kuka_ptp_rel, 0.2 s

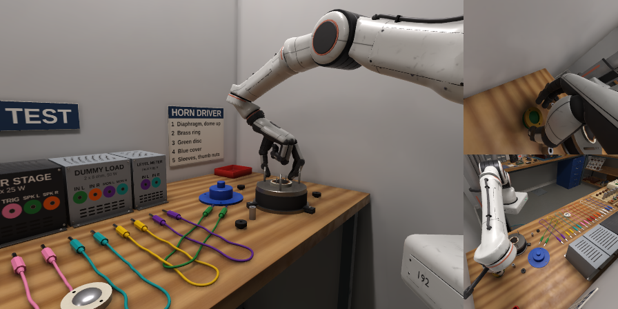R joints 60 61 46 -69 127 94, 293 -613 851, 0 1 -100, -95 30 0, 59, tips 21 26 177, 34 106 178, 9 107 178, -14 60 80, -31 59 72. Torso joints 465. Base. Camera 422 260 1038, 4 -99 -14, -100 -4 0

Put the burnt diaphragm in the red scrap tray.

PTP_REL {A1 0.01, A2 -1.60, A3 -2.26, A4 -4.36, A5 6.02, A6 -5.63}
GRIP(63.5)
SET_middle({middle_x 0.0, middle_y 1.0, middle_z 0.0})
SET_ring({ring_x 0.1, ring_y -2.3, ring_z 6.2})
SET_little({little_x 0.1, little_y -1.3, little_z 4.6})
